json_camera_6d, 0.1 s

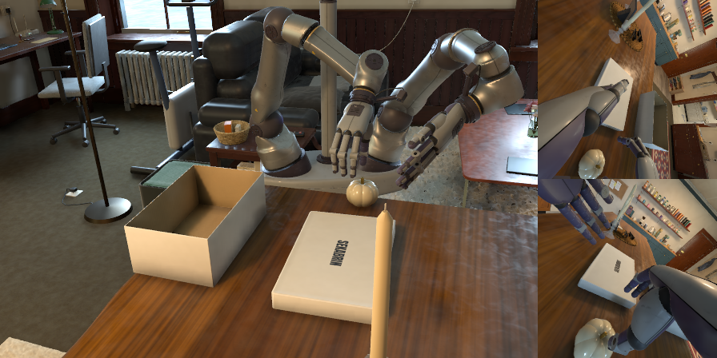R 210 -33 1268, 0 95 32, -49 28 -83, 83, tips 16 1 137, 27 101 138, 6 101 138, -16 100 134. L 271 -100 1145, -92 1 39, 19 -87 46, 33, tips 61 -114 82, 33 -159 106, 6 -170 111, -22 -161 105. Camera 658, -6 -90 -44
{"right": {"position": [0.210, -0.033, 1.268], "rotation": [0.873, 0.158, -0.461, -0.487, 0.275, -0.829], "gripper": 0.083, "thumb": [0.016, 0.001, 0.137], "index": [0.027, 0.101, 0.138], "middle": [0.006, 0.101, 0.138], "ring": [-0.016, 0.100, 0.134]}, "left": {"position": [0.271, -0.100, 1.145], "rotation": [-0.341, -0.498, -0.797, 0.186, -0.867, 0.463], "gripper": 0.033, "thumb": [0.061, -0.114, 0.082], "index": [0.033, -0.159, 0.106], "middle": [0.006, -0.170, 0.111], "ring": [-0.022, -0.161, 0.105]}}

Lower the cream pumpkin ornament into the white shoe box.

{"right": {"position": [0.233, -0.038, 1.291], "rotation": [0.874, 0.171, -0.455, -0.486, 0.279, -0.828], "gripper": 0.099, "thumb": [0.016, -0.006, 0.137], "index": [0.028, 0.109, 0.138], "middle": [0.005, 0.110, 0.138], "ring": [-0.017, 0.109, 0.134]}, "left": {"position": [0.271, -0.100, 1.145], "rotation": [-0.341, -0.499, -0.797, 0.187, -0.867, 0.463], "gripper": 0.033, "thumb": [0.061, -0.114, 0.082], "index": [0.034, -0.158, 0.106], "middle": [0.005, -0.170, 0.111], "ring": [-0.022, -0.161, 0.106]}}
